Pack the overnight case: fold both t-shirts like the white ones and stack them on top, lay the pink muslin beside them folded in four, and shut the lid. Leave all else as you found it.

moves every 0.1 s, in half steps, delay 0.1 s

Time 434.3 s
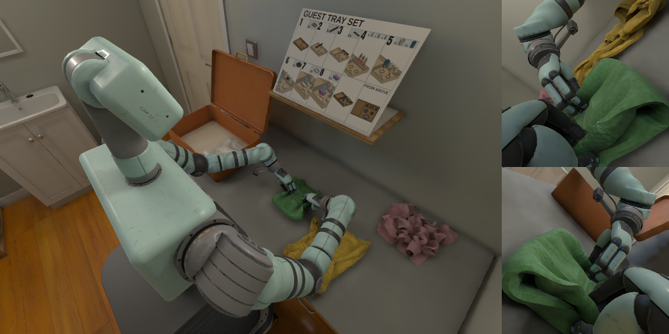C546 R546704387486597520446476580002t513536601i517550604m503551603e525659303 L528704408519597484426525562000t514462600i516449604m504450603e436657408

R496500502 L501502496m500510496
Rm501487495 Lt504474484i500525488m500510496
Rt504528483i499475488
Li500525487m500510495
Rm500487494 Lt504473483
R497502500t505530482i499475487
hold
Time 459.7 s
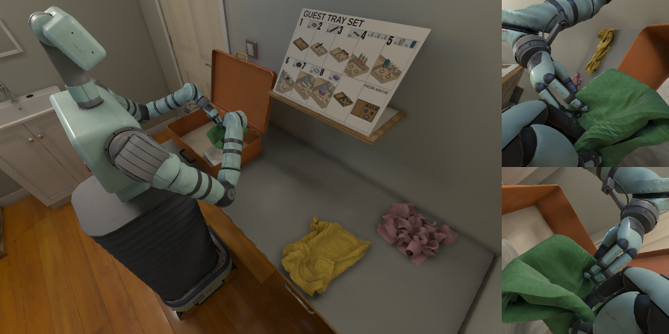C546 R465668466512595528444483581001t513534603i518549606m500547605e463659371 L450668485534594503432523570000t516463602i518450606m507453605e351651494

R497538495497502500500 L497538495
R497538495 L496538496499500501500
R496538496499500501500 L496536496497498503500
R496538496497500503500 L494536495497500503500
R494536492493500507500 L493536493495500506500
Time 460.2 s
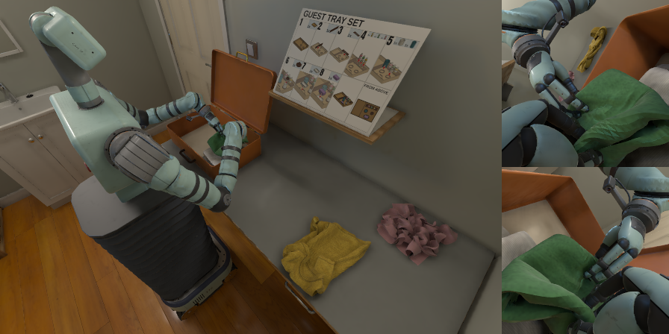C546 R465679465511596526445484582001t513534603i518549606m500547605e460662369 L449678485532595501432522570000t516463602i518450606m507453605e351655490

R492534491489500512500e492504503 L491534492489500512500
R489532488487500515500 L488532489487500515500
R485530487487500515500 L487530488487500515500
R488522486489500512500 L488524489491500513500
R491514489492500509500 L490514491493500510500
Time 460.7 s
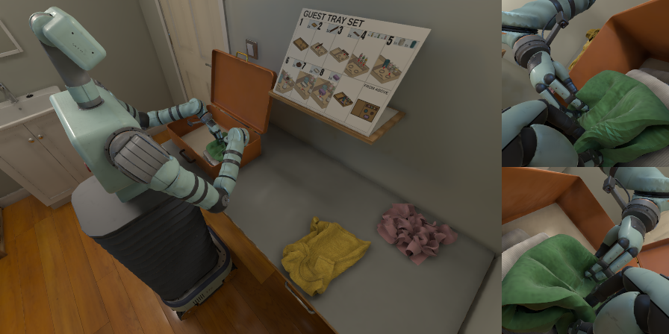C546 R461690462499599516447486583001t513534603i518549606m500547605e459663368 L446690482521597491430522568000t516463602i518450606m507453605e352656489

R494506492 L493506493496500504500
hold
hold
R499498499
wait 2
R499492499497500503500 L499490499497500503500
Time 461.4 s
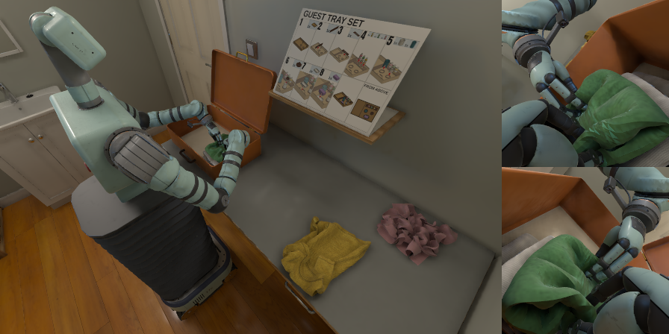C546 R460691461496599513447487584001t513534603i518549606m500547605e459663368 L445691481518598488429521568000t516463602i518450606m507453605e351656489

R497486500495500506500 L499484499495500506500
R497482500492502509500 L499482501492500509500
R499482501492502509500 L497484503492500509500
R499488501493500505500 L496488502495500506500
R496498499 L496496499
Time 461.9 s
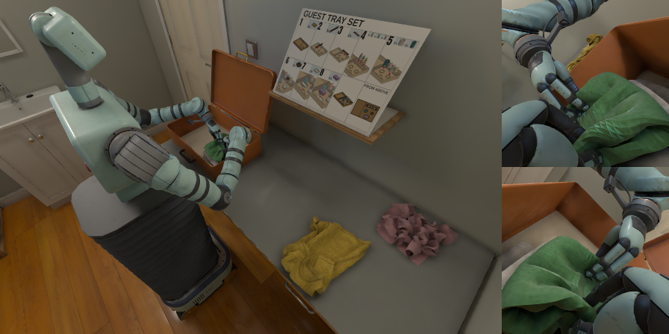C546 R460688462491599508448488585001t513534603i518549606m500547605e461661371 L444688482512598483428521566000t516463602i518450606m507453605e353653491

R496506496501500499500 L496506499501500499500
R496510496504500498500 L494512497503500497500
R497512497503500497500 L494512497503500497500
R497512497503500497500 L496510499503500497500
L499506499
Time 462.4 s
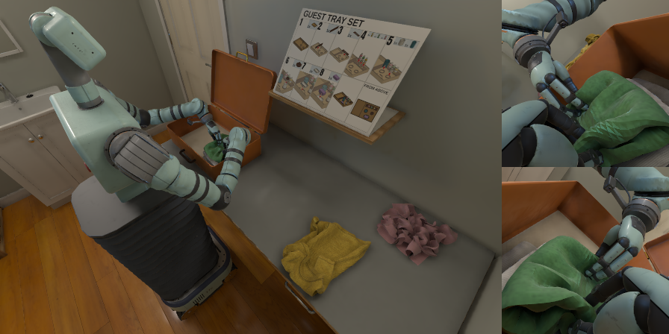C546 R459690462491599508448489585001t513534603i518549606m500547605e460661370 L443690482513598484428521567000t516463602i518450606m507453605e352654491

hold
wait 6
Rt505535478i498472485 Lt502469480
R499500499499500499500t503527486i499478490m504489495 L499498499501500501500t501477487i498523489m497511494
R499500499497500497500t501510496i499491496m503496498 Lt498494498i499510496m497504498
Rt499498501i500500499m502501500 L497498500503500500500t497507502i500501499m497499500
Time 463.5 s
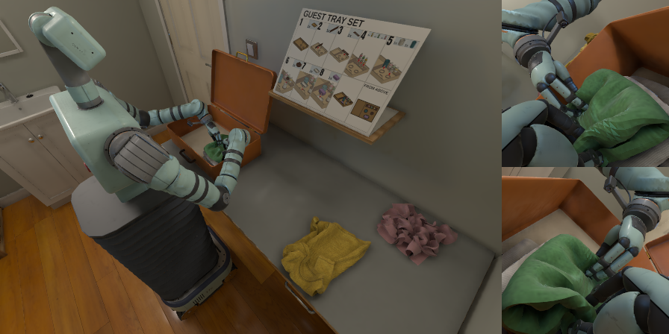C546 R459691462493599508448489585002t514533604i517548606m503547605e460661370 L443691482513598485428520567000t516463602i518450606m506453606e352655490

R500498497497500497500t499493501i501504500m500505500 L499498501504500501500t497512502i500497499m498494500
Rt499495501i501501500m500503500 Lt497509501i500499499m498497499
R501498499497500497500t499492500i501505500m501507500 L497498500501500501500t498511500i500493499m498492499
R503498497497500497500t499496500i501503500m501504500 L496498502501500501500t499503500i500498500m499495500
R501496496497500497500t499493499i500507499m501508499 L496496502503500500500t500505500i500494500m499490500
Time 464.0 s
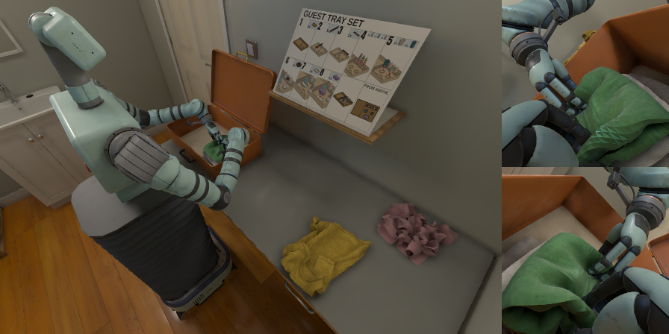C546 R460691461495600506447492585015t513525605i518552605m504552605e461661371 L443691482512598487428518567016t512476604i518447605m503447605e352654491

R501496496t500499500m500506500 L496496502503500500500i500496501m500492500
R501496496498500496500t500497500i500508499m500509500 L496496502501500501500t500505500i500494500m500490499
R503496494t501497500i500506500m500507500 L495498503503500503500t500503500i500497500m501494500
R503494494497500497500t501496500i500503501m500507500 L493496505t500506500i500495500m501492500
R504492493497500497500 L492494506t500504500m501499501
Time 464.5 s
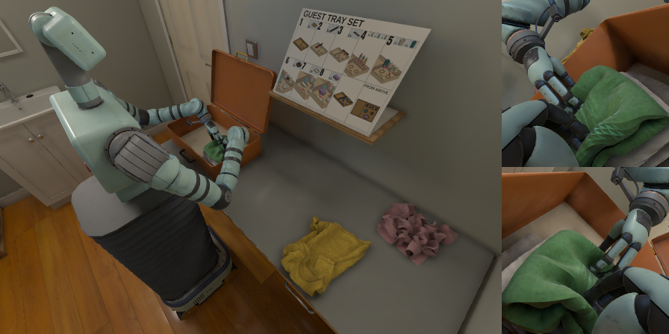C546 R460691461497600504447495585028t512521605i518561604m504561604e461661370 L442691483511599489428516568029t512480604i518441605m503436604e351654491

R508478488496500496500i500499501m499503501e507496501 L484484515501498501500t500506500i500495500m500499501
R511464485494500497500t500498500m499499501 L476472524m500501501
R511454485m500497501 L476464524501498501500m500501500e480486514
R512452487500502500500i500501500m500497500 L478458521501494501500
R511450488503504500500 L482454517503494503500
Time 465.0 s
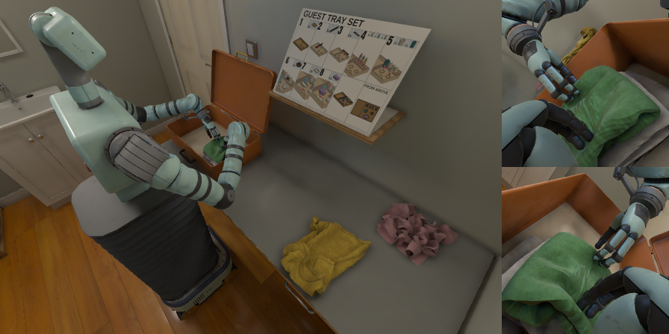C546 R463684458499600500448499585033t513517605i518561606m503564605e465659370 L437686488511599490427514567040t512487604i518435605m503434605e347651494

R509446490t500499500 L485448514503494503500
R509442492501502501500i500501500 L486442512503494503500
R508442497503502503500t500499500m500501500 L489440509502494504500
R507450498t500499500e519484509 L493450505500496503500
R503464497e510490509 L496464502501498501500
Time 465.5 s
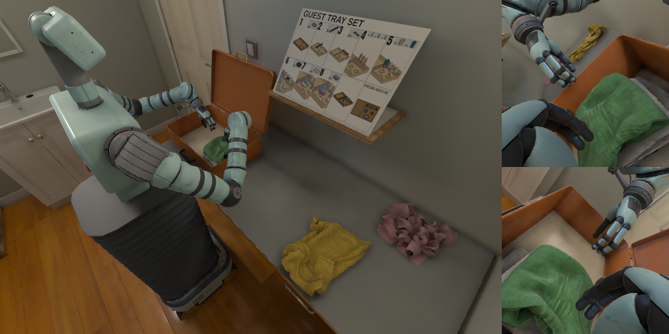C546 R466669456499600503450497587034t513516605i518563606m503563605e472653370 L433671493508599494422510562040t512487604i518435605m503434605e342643502

R500480497 L499480499
hold
hold
hold
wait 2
L498496496500498500500
